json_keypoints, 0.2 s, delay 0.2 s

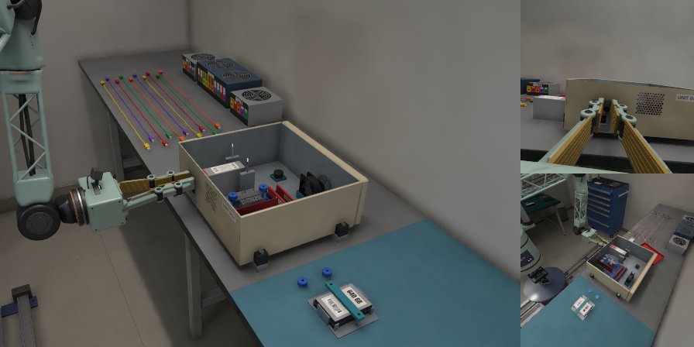R 605 499 898, 100 0 0, 0 -100 -5, 19. Base. Camera 283 -414 1512, 44 73 -52, 87 -49 5
{"arm": {"points": [485.2, 499.1, 898.3, 605.3, 518.0, 899.2, 605.2, 479.4, 897.2]}, "base": [0.0, 0.0, 0.000]}

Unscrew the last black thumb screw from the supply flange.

{"arm": {"points": [485.7, 495.1, 897.6, 605.8, 509.8, 909.9, 605.7, 480.2, 884.9]}, "base": [0.0, -0.1, 0.000]}
